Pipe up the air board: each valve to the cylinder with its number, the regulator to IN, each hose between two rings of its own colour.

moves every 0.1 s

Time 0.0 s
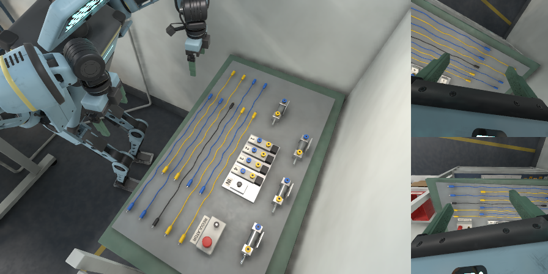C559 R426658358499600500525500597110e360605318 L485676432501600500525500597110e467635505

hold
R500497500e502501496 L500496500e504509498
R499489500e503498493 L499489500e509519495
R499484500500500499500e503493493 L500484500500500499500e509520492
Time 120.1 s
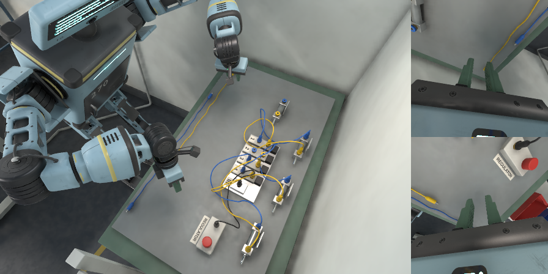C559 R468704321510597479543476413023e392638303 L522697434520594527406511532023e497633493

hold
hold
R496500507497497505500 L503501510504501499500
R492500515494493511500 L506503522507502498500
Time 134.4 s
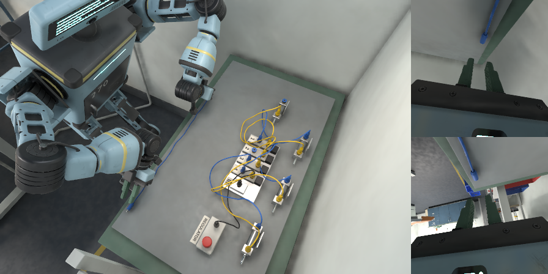C559 R424719316463567435587500451024e400636309 L496718439537567564413500550023e497640465

hold
hold
hold
R499508499 L501507501
R498516498 L501515502500501500500
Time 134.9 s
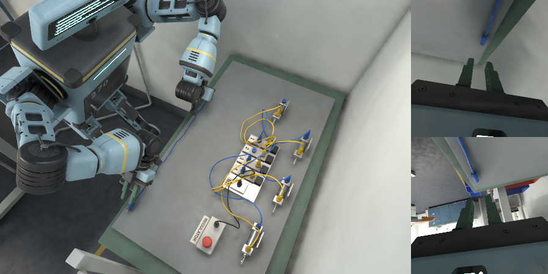C559 R424722315463567435587500450024e400636309 L496720439537567564413500550023e497641465

R498522497 L501522503
R498523497 L501524503500501500500
R498521497 L502522502
R499518498 L502518502
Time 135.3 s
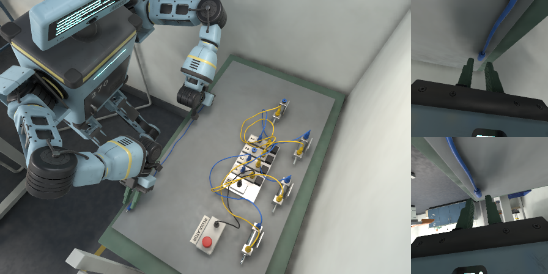C559 R423731314463567435587500450024e403643308 L497730440538567564414500551023e498647463

R499514498 L500513502
R499509498 L500509501
R500504499
hold
L500501500
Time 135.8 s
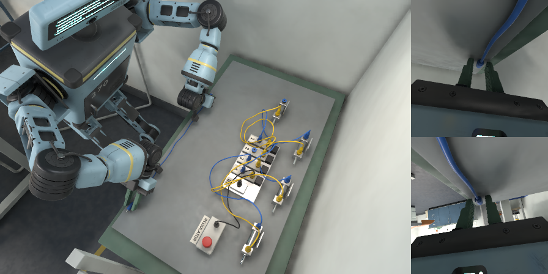C559 R423734314463567435587500450024e403645308 L497733441538567564414500551023e498650463

R500501500500500500477 L500501500500500501477
hold
L500501501500500500500
hold
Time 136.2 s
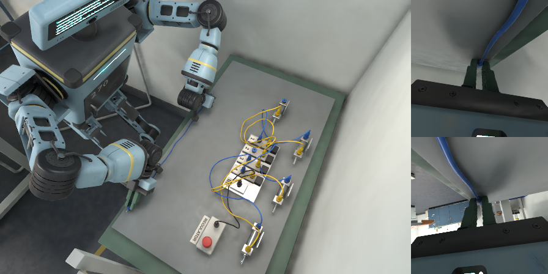C559 R423734314463566435587500450011e404645308 L497733441538567564414500551011e498650463

hold
hold
R504489503503501497500 L503489500497497499500
R509476506505503494500e488481497 L506476499493494498500
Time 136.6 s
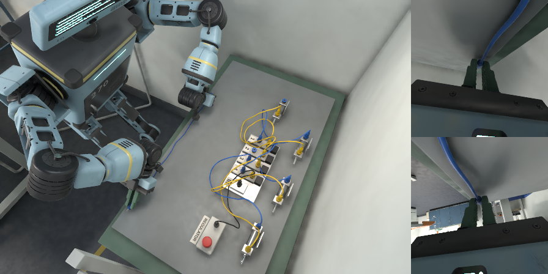C559 R424731314464569437586499449011e402644308 L498730441537568563413503549011e499649464

R514460509506505491500e482470497 L509461497489491496500
R518452512508506489500 L511454497486489495500
R526449515509506488500 L517451496484487495500e496467534
R532451518509507487500 L522454495484486494500
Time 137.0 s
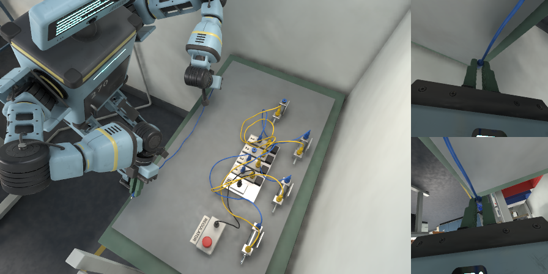C559 R434710320472581449580491441011e394632307 L504710439533579552407518531011e498636477

R536461520510507487500 L526464494484486494500
R536473520510507486500 L526475495483486494500
R534483518510507485500 L523484494482485493500
R531489516511507485500 L520490494481485492500
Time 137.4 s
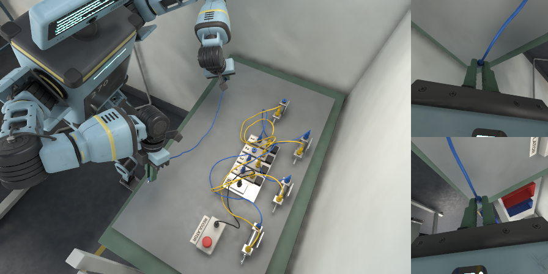C559 R449699328486592465571484431011e394627308 L514700437530588537405532503011e497631489

R531493516511507485500e500500500 L519493494481485492500
R533496518511508485500 L520494494481485493500
R537498521511508485500 L523496494481484493500
R540500521511507484500 L525498494481484493500
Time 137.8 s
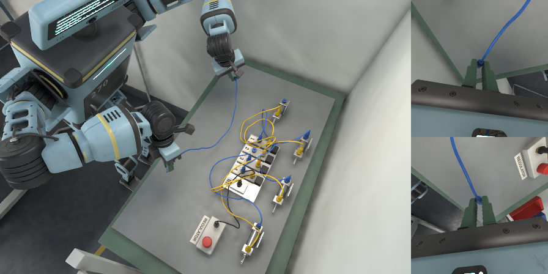C559 R464698336504598481558482420011e396629309 L524698434534592519412538470011e496633498

R542500521510507484500 L526499494481485493500
R542500522510507484500 L526499494481485493500
R542500522511507484500e513507505 L525500494481484493500e498506514
R541500521511507484500 L525501494481484493500
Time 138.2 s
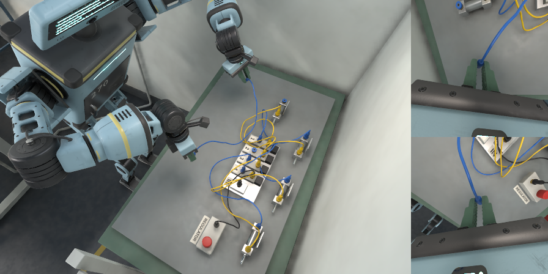C559 R482698346526596495544483412011e401632311 L535697432541591501427533441011e496636505

R538500519511508485500 L524501494481485492500
R535501518511508485500 L522502495481485493500
R532502517511507484500 L521501495481484493500
R531503516510507484500 L522502495481485493500
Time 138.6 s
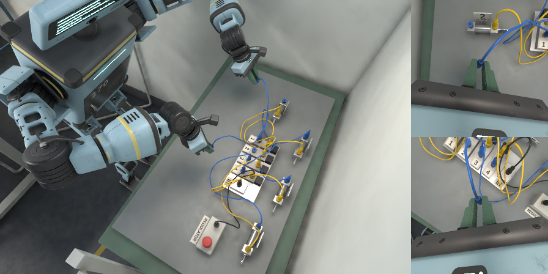C559 R497698353547588506531490405011e405637312 L545698429552585486446520418011e496641510

R538507519509506486500 L527506495484487493500
R546512523508505489500e527516518 L533511495487490495500
R549519524507505490500e531519524 L535517495489491496500e502506497
R545523522506504491500e529523524 L532521496490492496500e506512492
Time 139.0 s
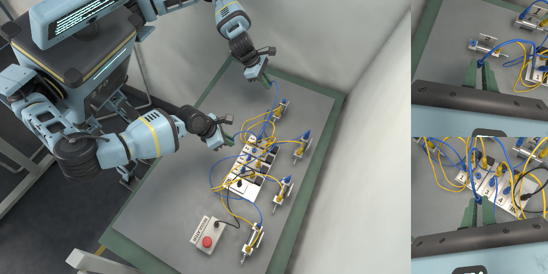C559 R517704363561579511522497402011e415644319 L558704427560577479461506408011e497645509

R534523517505504492500 L524520496492493496500
R524517511503503494500 L516516498494495497500
R512509505 L508508499
R504503502501500499500 L502502500499499500500
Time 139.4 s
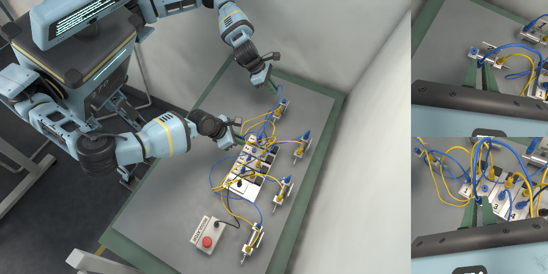C559 R525710367566574512518500402011e423652325 L565709426564573477466500406011e499651507

R500500500
L500500500500500500500
hold
R501501500 L501501500
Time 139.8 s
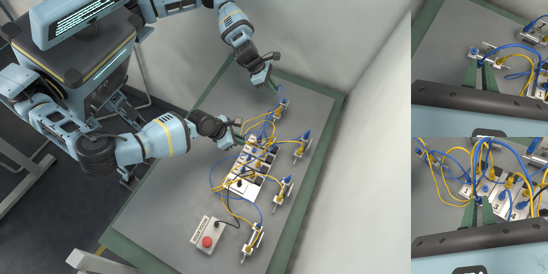C559 R525710367567574513518500402011e422652325 L565709426564574477467500406011e499651507

R508503499 L508503500
R516506498 L517505499
R522510497 L523509498
R524512497499501500500 L524512499
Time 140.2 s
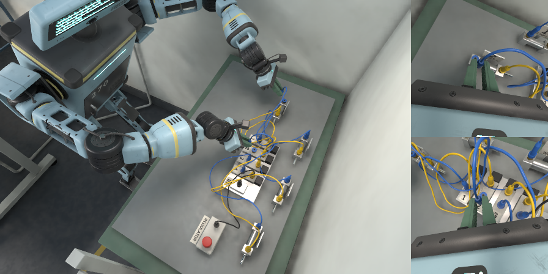C559 R533714366566574513518500402011e426656329 L572712426564574477467500406011e500652504

R519514498 L519513499
R512512499 L513512499
R505510499500500500500 L506510500
R501508499 L502507500
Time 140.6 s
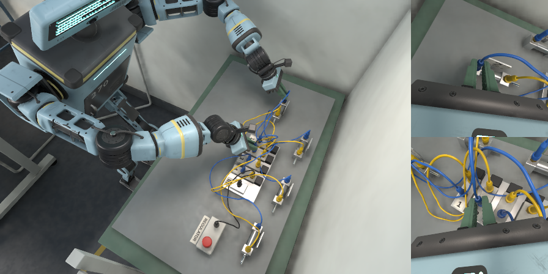C559 R537719366566574512518500402011e429661335 L577717426564574477466500406011e501656500

R500507499 L500507500
R500508500 L499508500
R499508500500500501500 L498508501
R498509499 L498510501
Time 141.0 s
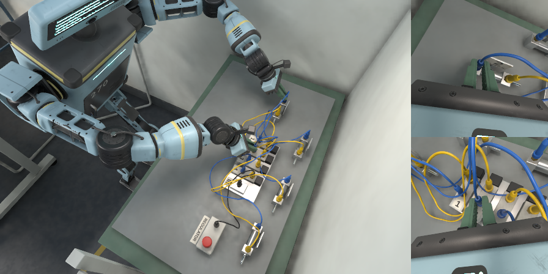C559 R537720366567573512518500402011e430662335 L577718426565572477467500406011e501657500

R499511500 L500512501501500502500
R500513501 L501513501501500503500
R501514499 L501513499
R500513498500500504500 L501514498e501501494
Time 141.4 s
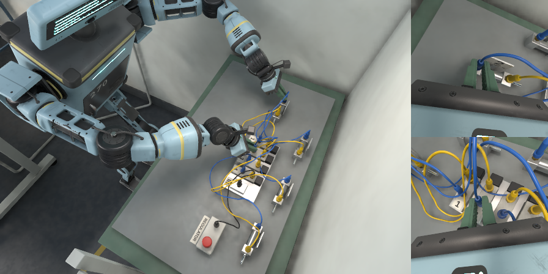C559 R537721366568573512518500402011e430663335 L577719426565573477467500406011e501658499

L500514499
R499514499 L500514500
R499514499499500503500
hold
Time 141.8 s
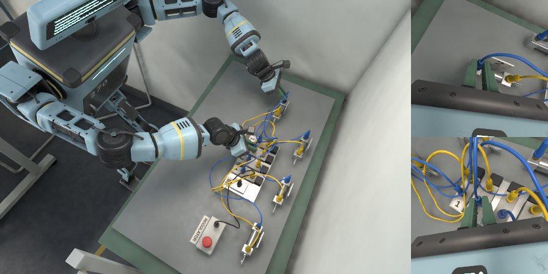C559 R537721366568573512518500402011e430664335 L577719426565572477467500406011e501657499

hold
R501512498 L500521500502500504500
R502510498 L499527500502500505500
R502509498 L499529500
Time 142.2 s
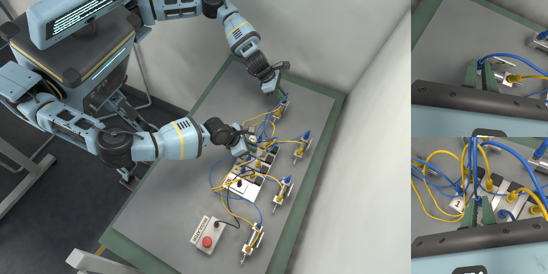C559 R537721366567573512518500402011e430664336 L577720426565573477467500406012e501658499

R502508498499500502500 L498527500
R502507498 L498526500502501505500
R502509498 L498525500
R500518499499500503500 L500517500501501504500
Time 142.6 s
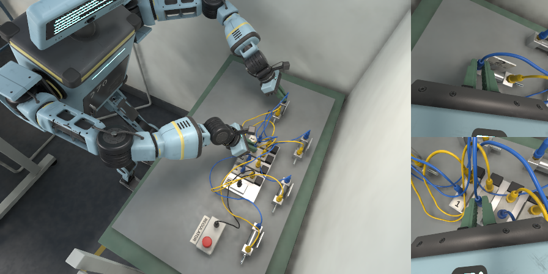C559 R537721366567573512518500402011e430664336 L577720426565572477467500406011e501658499

R498528499499501505500 L502509499501500503500
R498531499 L503506498
R497528498 L503505498501500502500
hold
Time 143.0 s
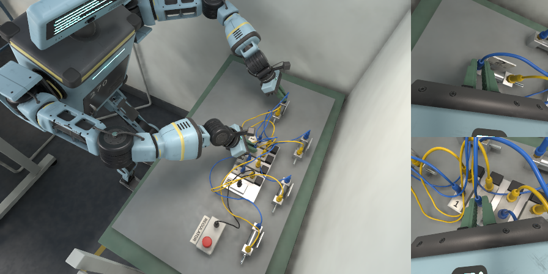C559 R538723366568573512518500402012e430665336 L577720426564573477467500406011e501658499

R497525499 L503504498
R498511499499500504500 L502501499
R499498500499500502500 L501497499500500500500
R500495500 L500497500
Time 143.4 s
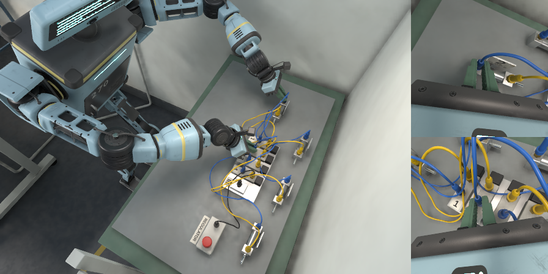C559 R538723366567574512518500402012e430664335 L577720426564574478467500406011e501658499

R500495500500500501500
hold
hold
R499495500500500499512 L500497499499500499512
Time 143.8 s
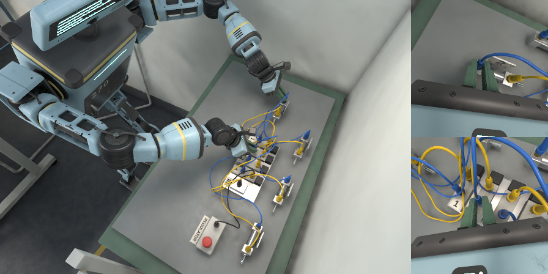C559 R538723366566574512518500402013e430664336 L577720426564574478467500406012e501657499

hold
L499500501500500500500
L500503501
R496497499e497493495 L496496501
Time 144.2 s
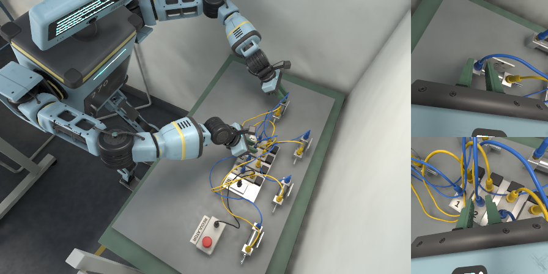C559 R537721366566574512518500402024e430663335 L577719426564573477467500406023e501657500

R488485497e491482486 L488484503
R479473494500501499500 L478474503500501500500
R472467492500504498500 L471468501500502499500e494482519
R469465490500505498503 L467468498499502498503e493482519
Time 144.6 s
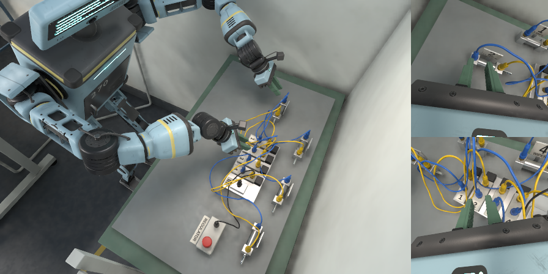C559 R528709363568572509514499401024e424653327 L567707426565572476465500406024e499652506

R468465489500506498500 L465468494499503498500
R468469487500507498511 L464472488499503499511
R470475485500509498500 L464476481499504498500
R473478484500511496523 L465480475499505497523
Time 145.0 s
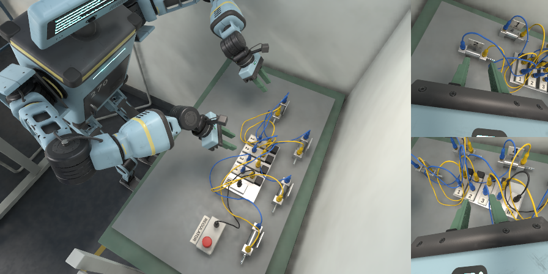C559 R516697358571570502504499400038e413642316 L553697422566570472461499408037e497646511

R475481483499514495500 L465482471498506496500e501489490
R475483482499516495530 L465484468498507495530e502489485
R475484482500515494500 L465485467498507495500e503491481
R476485482500514494525 L466486466498506496526e504494478
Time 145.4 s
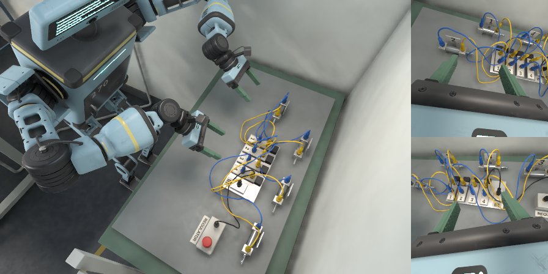C559 R503688350576563484480499402089e405639311 L536688407567563462451500413089e498642505

R477486482500514495500 L467487465498506496500e503491475
R479491484500513496514 L471490470498505497514
R484492488499510497500e491493496 L477491477498504497500
R490494493499506498500 L486494486499503498500
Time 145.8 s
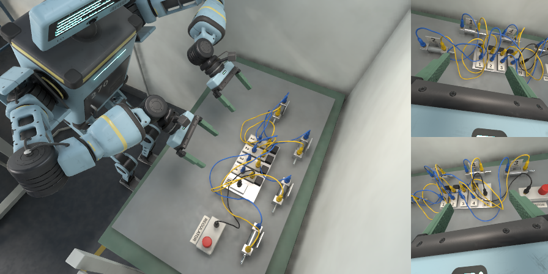C559 R496684344576559472465500406110e399637308 L525684396568559456446500416110e499639495

R496498497 L494499494
hold
hold
hold
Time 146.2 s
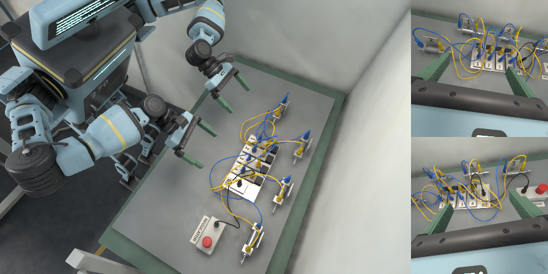C559 R495684343575558470463500407110e398636307 L524684394567559455445500417110e499639493

hold
hold
hold
hold
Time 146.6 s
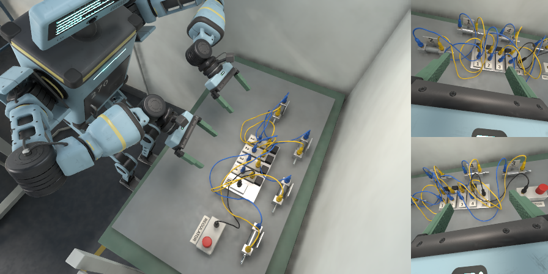C559 R495684343575558470463500407110e398636307 L524684394567559455445500417110e499639493

hold
hold
hold
hold
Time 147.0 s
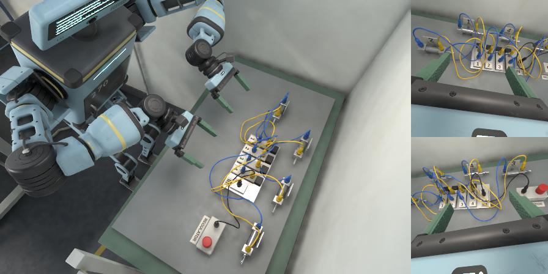C559 R495684343575558470463500407110e398636307 L524684394567559455445500417110e499639493

done
